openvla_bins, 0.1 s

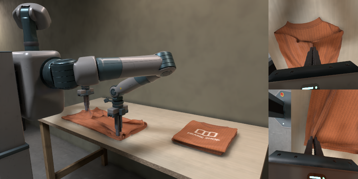R -92 263 1157, 2 98 17, 64 -15 76, 7. L -383 159 1573, 3 98 19, 64 -17 75, 3. Base. Camera 503, -3 -98 -19

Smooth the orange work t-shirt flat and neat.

129 129 129 128 128 128 27 128 128 128 128 128 128 0 128 128 128
